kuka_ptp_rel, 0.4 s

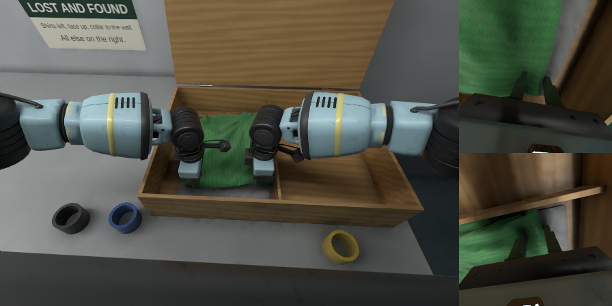R joints 101 18 -107 88 84 -71 -19, 479 -64 56, 1 0 -100, -100 -1 -1, 33. L joints 100 27 -106 96 81 -72 162, 463 115 55, 0 0 -100, -100 0 0, 33. Torso joints 474. Base. Head 3 52. Camera 143 4 587, 62 3 -78, 5 -100 0

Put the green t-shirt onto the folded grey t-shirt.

R: PTP_REL {A1 -0.26, A2 -0.47, A3 0.45, A4 -1.98, A5 0.65, A6 -0.15, A7 -1.66}
R: GRIP(19.3)
L: PTP_REL {A1 -0.06, A2 -0.32, A3 0.27, A4 -1.41, A5 0.24, A6 -0.02, A7 -1.13}
L: GRIP(19.5)
